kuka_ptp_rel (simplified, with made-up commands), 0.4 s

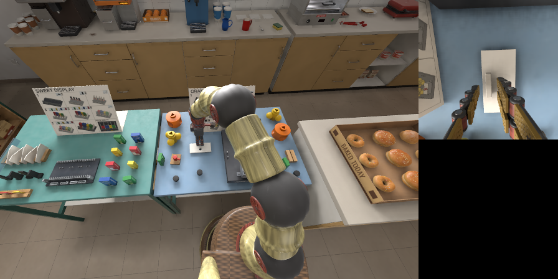R joints -28 30 34 79 0 37 -70, 584 289 63, 1 0 -100, -99 -13 -1, 32. Torso joints 256. Base. Camera 47 199 933, 53 3 -85, 6 -100 0

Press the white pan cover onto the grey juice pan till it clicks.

PTP_REL {A1 0.19, A2 2.15, A3 0.73, A4 -1.00, A5 0.70, A6 -2.01, A7 -0.76}
